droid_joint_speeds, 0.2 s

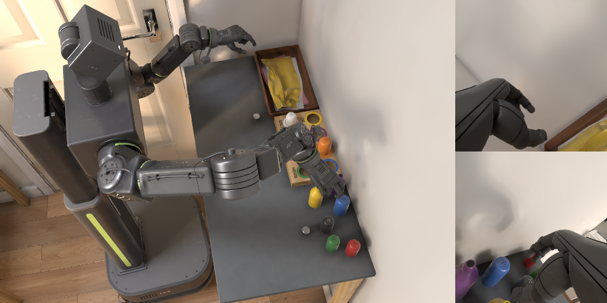R joints 120 27 -144 95 71 -71 133, 602 -270 146, 17 -7 -98, 47 -87 14, 47, tips 13 10 105, 20 69 105, 6 69 105, -8 34 56, -18 32 50. L joints 4 23 8 137 19 -65 11, 507 267 196, 62 -2 -79, -79 3 -62, 17, tips 12 -19 105, 13 -61 106, 5 -36 62, -8 -34 55, -18 -33 50. Torso joints 692. Base. Camera 257 -789 1311, 7 52 -85, 97 -23 -6

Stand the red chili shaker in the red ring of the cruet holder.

[-0.19, 0.57, 0.22, -0.23, -0.20, 0.01, -0.36, 0.42, 0.000, 0.000, 0.000, 0.000, 0.000, 0.000, 0.000, 0.000, 0.000, 0.000, 0.000, 0.000, 0.000, 0.000, 0.000, 0.00, 0.00, 0.00, 0.00, 0.00, 0.00, 0.00, 0.78, 0.000, 0.000, 0.000, 0.000, 0.000, 0.000, 0.000, 0.000, 0.000, 0.000, 0.000, 0.000, 0.000, 0.000, 0.000, -0.001, 0.000, 0.000, 0.00]
